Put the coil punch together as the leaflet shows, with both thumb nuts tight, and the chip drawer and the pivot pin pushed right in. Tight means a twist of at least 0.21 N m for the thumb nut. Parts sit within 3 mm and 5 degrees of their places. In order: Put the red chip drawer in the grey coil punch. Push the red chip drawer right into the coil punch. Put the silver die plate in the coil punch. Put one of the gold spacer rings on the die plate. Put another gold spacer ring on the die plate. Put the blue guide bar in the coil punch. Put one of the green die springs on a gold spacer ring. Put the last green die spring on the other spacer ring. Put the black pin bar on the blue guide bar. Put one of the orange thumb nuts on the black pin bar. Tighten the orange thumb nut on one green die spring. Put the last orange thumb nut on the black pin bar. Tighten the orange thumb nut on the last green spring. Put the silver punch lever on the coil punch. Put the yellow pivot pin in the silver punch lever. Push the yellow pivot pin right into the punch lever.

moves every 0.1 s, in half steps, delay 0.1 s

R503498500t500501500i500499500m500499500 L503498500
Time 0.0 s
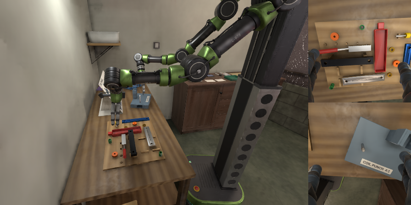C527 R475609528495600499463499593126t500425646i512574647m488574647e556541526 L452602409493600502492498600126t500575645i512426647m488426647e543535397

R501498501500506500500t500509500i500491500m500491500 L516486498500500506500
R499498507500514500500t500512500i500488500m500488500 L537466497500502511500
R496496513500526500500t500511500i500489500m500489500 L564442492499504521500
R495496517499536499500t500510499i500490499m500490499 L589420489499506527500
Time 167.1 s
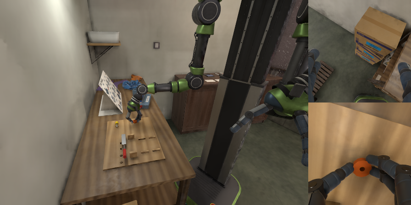C527 R467642457499600500584501555020t500483644i512519646m488522646e568572469 L569560312453577457432500573126t500575645i512426647m488426647e640572382

R510418588500492500500t500519492
R509424612501490499500t500522490i500481493m500478492
R511428624501488499500t500525488i500479492m500476490
R511434630501488499500t500528486i500477490m500473489
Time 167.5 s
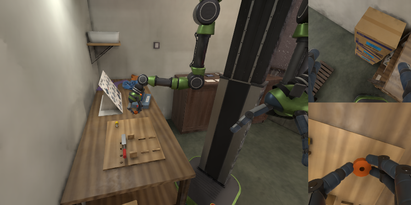C527 R469629472499600500581500559020t500483644i512518646m488521646e568572469 L569560312453577457432500573126t500575645i512426647m488426647e640572382

R512438634500488500500
R514444636500488500500
R512446637500488500500t500527486m500473488
R512452640501486499500
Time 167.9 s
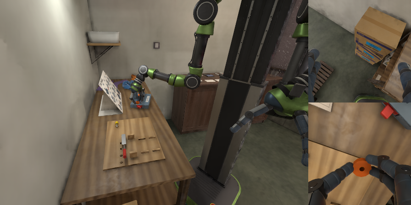C527 R470620492499600500577501564020t500483644i512518646m488521646e564572471 L569560312453577457432500573126t500575645i512426647m488426647e640572382

R512456640501486499500
R512462643501486499500
R512466643501488499500
R514470644501488499500t500522490i500481493m500477491
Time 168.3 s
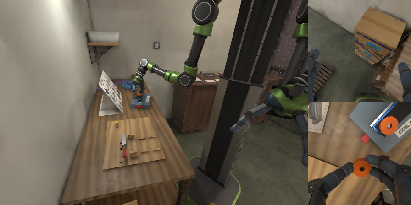C527 R472614514499600500572500569020t500483644i512518646m488521646e555571478 L569560312453577457432500573126t500575645i512426647m488426647e640572382

R514474644500488500500t500520492i500483494m500479492
R514480644500486500500t500519492i500484494
R515486645500486500500m500480492
R515492645501486499500t500519492
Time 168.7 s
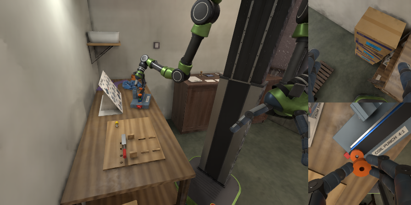C527 R473611537499600500567501574020t500482644i512518646m488521646e546567490 L569560312453577457432500573126t500575645i512426647m488426647e640572381

R515496645501488499500
R514502641501488499500t500520491i500483493m500479491
R514508636501488501500t500523489i500481492m500477490
R513512619501488501500t500526487i500478491m500474489
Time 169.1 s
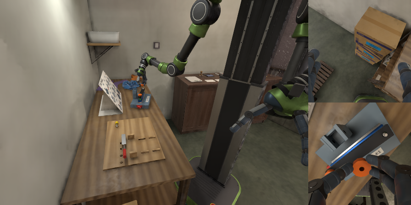C527 R475612559500600500562500579020t500482644i512518646m488521646e539560505 L569560313453577457432500573126t500575645i512426647m488426647e640572381

R511514595t500527486i500477490m500473488
R508510561
R506504531i500478490
Rt500525488i500480491m500475489
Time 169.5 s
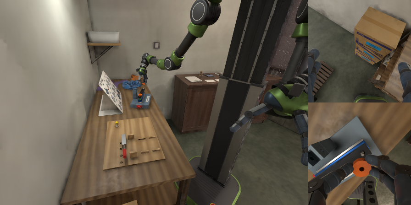C527 R476614571500600500559500581020t500483644i512518646m488521646e536554515 L569560313453577457432500573126t500575645i512426647m488426647e640572381

Rt500519492i500484494m500479492
Rt500518493i500485494m500480492
hold
R501502501500498500500
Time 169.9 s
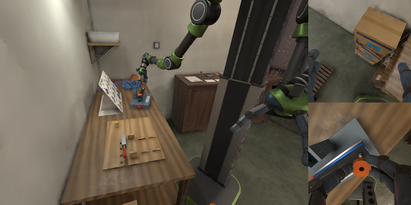C527 R476614571499600500559500581020t500482644i512518646m488521646e536554515 L569560312453577457432500573126t500575645i512426647m488426647e640572381

R499518501500498497500
R497532500
R497540500500500497500
R499538499
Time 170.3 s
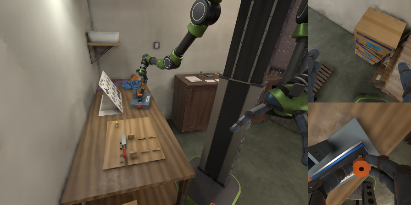C527 R476618572501600500558499581020t500482645i512518646m488521646e535552516 L569560313453577457432500573126t500575645i512426647m488426647e640572381

R500532500501500499500
R501526499
R501520499
R501518499500508500500
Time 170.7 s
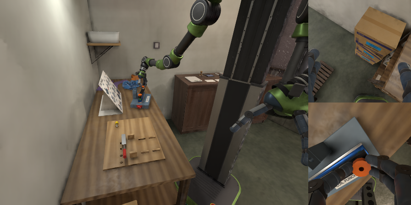C527 R475623572502600501558499581020t500482645i512518646m488521646e534552516 L569560313453577457432500573126t500575645i512426647m488426647e640572381

R501512501501544501500
R501508501501586501500
R501504499501620501500t500521491m500479491
R501502499501630501500t500524489i500483493m500477490
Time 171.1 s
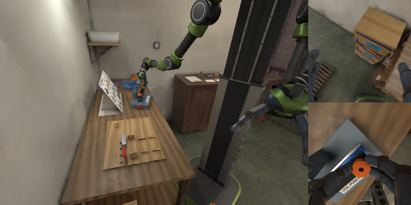C527 R476624572502600501582498557020t500482645i512517645m488521646e538556512 L569560312453577457432500573126t500575645i512426647m488426647e640572381

R500502497500600503500t500527487i500480492m500475489
R500502497501560504500t500528486i500479491m500473488
hold
hold
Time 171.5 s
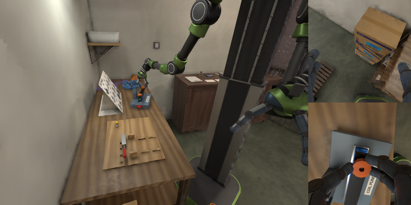C527 R476624572501600501598498518019t500483644i512517645m488521645e542561505 L569560313453577457432500573126t500575645i512426647m488426647e640572381

R500502494500504500500
hold
hold
hold
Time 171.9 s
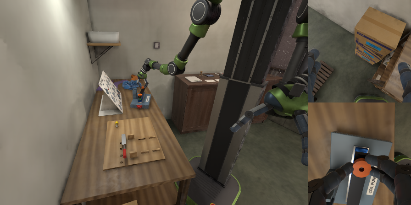C527 R476624572502600501599498516020t500483644i512518645m488521646e542561505 L569560313453577457432500573126t500575645i512426647m488426647e640572381

Rt500521491i500484494m500479492
Rt500507498i500494499m500492498
Rt500499500i500501500m500501500
Rt500498500i500502500m500502500
Rt500497500i500502500m500502500
Rt500496500i500503500m500503500
Rt500493500i500504500m500504500
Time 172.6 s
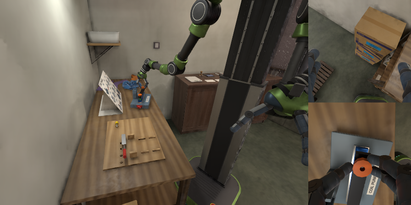C527 R475625572502600501599498516026t500480644i512522646m488525646e542561505 L569560313453577457432500573126t500575645i512426647m488426647e640572381

Ri500505500m500504500
Rt500495501i500504500m500502500
Rm500499501
R504496501i500500501
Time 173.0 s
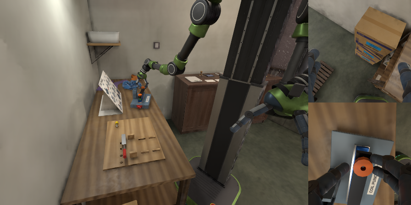C527 R475625571502600500599498516037t500473645i512527646m488528646e542561504 L569560312453577457432500573126t500575645i512426647m488426647e640572381

R510494501500500503500i500499500
R517492508i500499500m500499500
R524492524
R530494541499500501500
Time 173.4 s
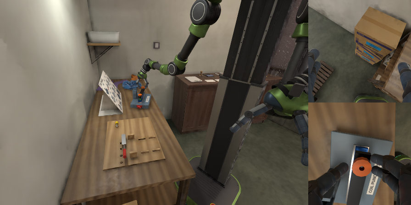C527 R476624572501600501599499516037t500472645i512526646m488527647e543561505 L569560313453577457432500573126t500575645i512426647m488426647e640572381

R543496542
R557498530
R562500499
R557500469t500503499
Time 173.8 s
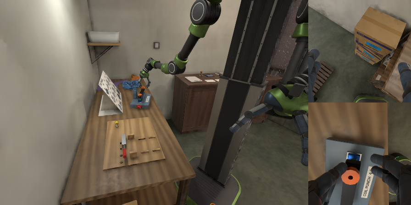C527 R482624578500600500599500516040t500469646i512526646m488527647e545561507 L568560313453577457432500573126t500575645i512426647m488426647e640572381

R534500444500500500500t500505499
R510502426
R473502435
R448502458t500495502
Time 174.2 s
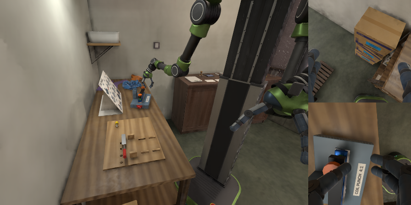C527 R488623572500600500599500515030t500479644i512526646m488527647e550565499 L569560313453577456432500573126t500575645i512426647m488426647e640572381

R436502497t500493502
R441502529t500489503
R463502556t500488502
R494500569t500492501
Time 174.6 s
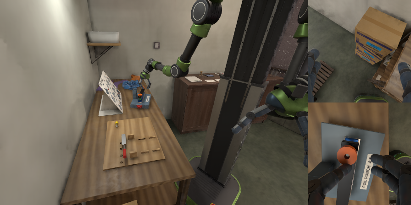C527 R479624569500600500599500516037t500473646i512526646m488527647e545562503 L569561312453577457432500573126t500575645i512426647m488426647e640572381

R529500556
R554498533t500502500
R561496498t500504500
R556496468
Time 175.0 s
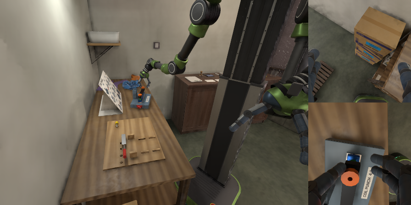C527 R483624578500600500599500516042t500468646i512526646m488527647e546561507 L569560313453577456432500573126t500575645i512426647m488426647e640572382

R533500443t500506499
R506500428t500504499
R472502437
R447502460t500495501
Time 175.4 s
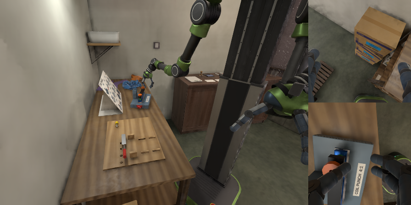C527 R488624572500600500599500515030t500479644i512526646m488527647e550565499 L569560313453577457432500573126t500575645i512426647m488426647e640572381

R436502497t500493501
R440502528t500489502
R463502556t500488502
R493500571t500491502
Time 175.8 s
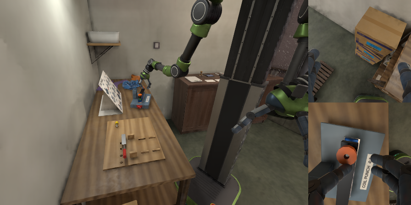C527 R479624569500600500599500516036t500473645i512526646m488527647e545562503 L569561312453577457432500573126t500575645i512426647m488426647e640572381

R529500559
R553498534t500501500
R561496498t500504500
R555496467t500505499
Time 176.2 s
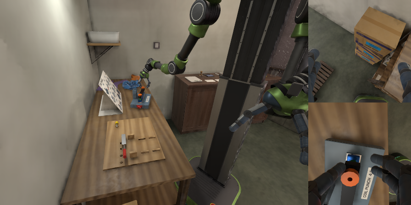C527 R483625578500600500599500516042t500468646i512526646m488527647e546561507 L569560313453577456432500573126t500575645i512426647m488426647e640572382

R532498444t500505499
R506502428t500505499
R472500437
R448502458
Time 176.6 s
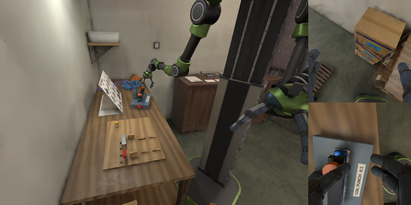C527 R488624572500600501599500515030t500479644i512526646m488527647e550565499 L569560313453577457432500573126t500575645i512426647m488426647e640572381

R436502494t500492502
R437502525t500489503
R450502535t500488503
R469502532t500491502
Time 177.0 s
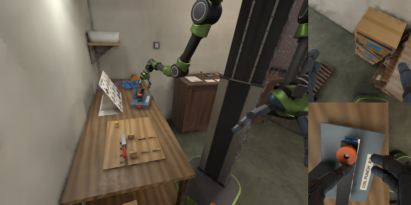C527 R479624569500600500599500516036t500473646i512526646m488527647e545563503 L569561312453577457432500573126t500575645i512426647m488426647e640572381

Rt500497500
R497498503t500502499
R501496496t500504499
hold
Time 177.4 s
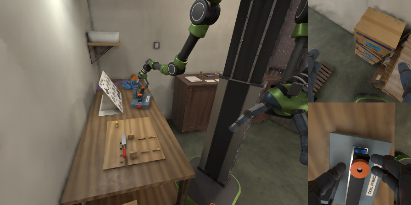C527 R476625572500600500599500516040t500470646i512526646m488527647e543561504 L569560313453577456432500573126t500575645i512426647m488426647e640572382

hold
hold
R503498500
R507496504
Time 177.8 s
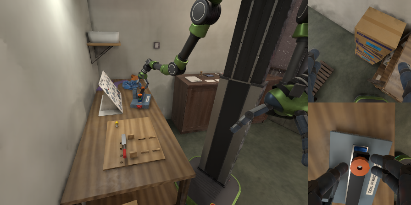C527 R476625572500600500599500516038t500472646i512526646m488527647e543561504 L569560312453577457432500573126t500575645i512426647m488426647e640572381

R516496521
R526496539
R543496542
R557498530
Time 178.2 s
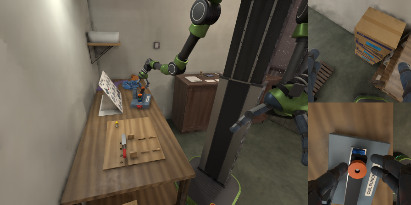C527 R478625575500600500599500516038t500471646i512526646m488527647e543560507 L569560312453577457432500573126t500575645i512426647m488426647e640572381

R564500500t500502500
R560500469t500504499
R537500444t500505499
R510502423t500505499
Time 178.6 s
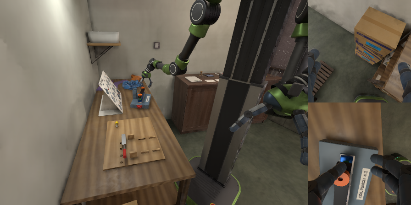C527 R487624578500600501599500515037t500472645i512526646m488527647e549563503 L568560313453577456432500574126t500575645i512426647m488426647e640572381

R473500433
R446502456t500496501
R435502495t500494502
R440502531t500492502
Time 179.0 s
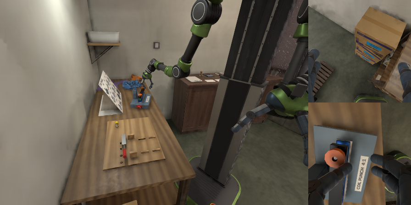C527 R484624567500600500599500516030t500479644i512526646m488527647e548565499 L569560312453577457432500573126t500575645i512426647m488426647e640572381

R466500556t500491502
R497498569t500494501
R532498556
R554496533t500501500
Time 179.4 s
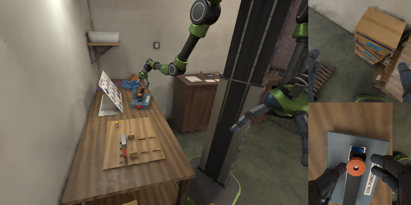C527 R479625575500600500599500516040t500469646i512526646m488527647e544560507 L568560313453577457432500573126t500575645i512426647m488426647e640572382

R562496496
R556498468t500504499
R533500443t500506499
R507502424
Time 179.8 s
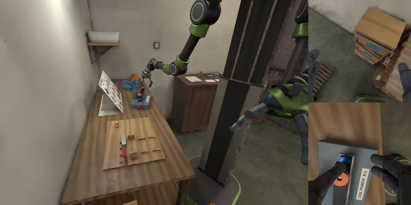C527 R487624578500600501599500514038t500471646i512526646m488527647e549563503 L568560313453577457432500574126t500575645i512426647m488426647e640572381

R473502433
R447502457t500495501
R435502495t500493501
R438502529t500492501
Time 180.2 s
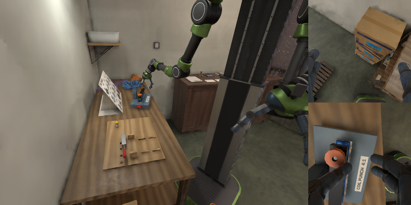C527 R484624567500600500599500516030t500479644i512526646m488527647e548565499 L569560312453577457432500573126t500575645i512426647m488426647e640572381

R463500556t500492501
R495498568t500494501
R532498556
R556496532t500501500
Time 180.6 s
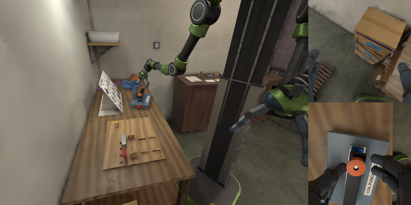C527 R479625575500600500599500516040t500469646i512526646m488527647e544560507 L568560313453577457432500573126t500575645i512426647m488426647e640572382

R564496498t500503500
R556498468
R533500443t500506499
R506502425t500506499
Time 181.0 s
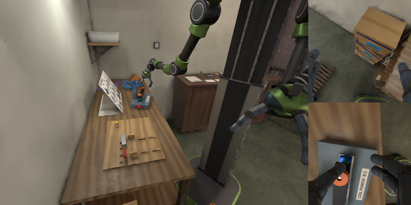C527 R487625577500600501599500515038t500472646i512526646m488527647e549563503 L569560313453577457432500574126t500575645i512426647m488426647e640572381

R472502434
R446502456t500496502
R433502494t500493502
R434502525500492500500t500490502
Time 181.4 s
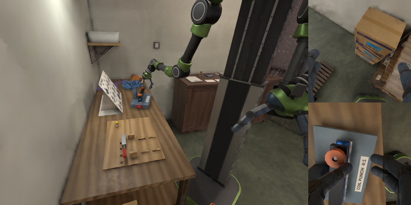C527 R484625567500600500599500516028t500481644i512526646m488527647e548565499 L569560312453577457432500573126t500575645i512426647m488426647e640572381

R450502535500456500500t500487503
R467500534501414501500t500484504
R482500524500382500500t500489502
R494500506499372501500t500499500
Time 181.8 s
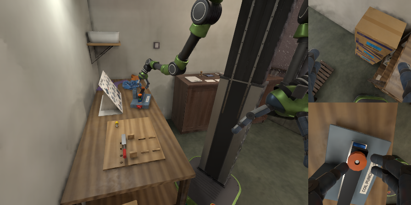C527 R477625571501600501591499541040t500469646i512526646m488527647e540558510 L569560312453577457432500573126t500575645i512426647m488426647e640572381

R500494497497402503500t500504499
R503492494497440503500
hold
hold
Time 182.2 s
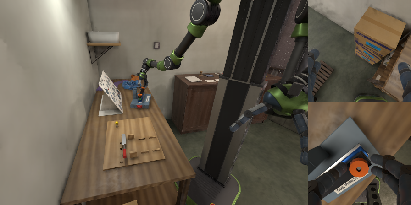C527 R477625572500600500560500580038t500471646i512526646m488527647e535552516 L569560313453577457432500573126t500575645i512426647m488426647e640572381

hold
hold
Rt500505500i500496500m500495500
Ri500495500
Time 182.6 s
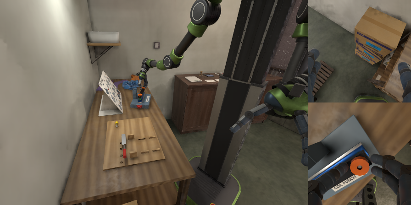C527 R476625572500600500558500581037t500472646i512526646m488527647e535552517 L569560313453577457432500573126t500575645i512426647m488426647e640572381

Rt500505500m500495500
Rt500506500i500495500m500495500
Rt500506500i500495500m500495500
Rt500500499m500495500
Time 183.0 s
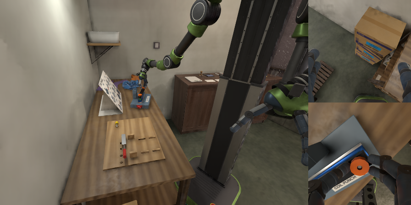C527 R476625572500600500558500581026t500478646i512521646m488521647e535552517 L569560312453577457432500573126t500575645i512426647m488426647e640572381

R503498500t500499499i500495500m500499499
Rt500508497i500496499m500494498
Rt500522492i500488496m500486495
Rt500532485i500480491m500478491
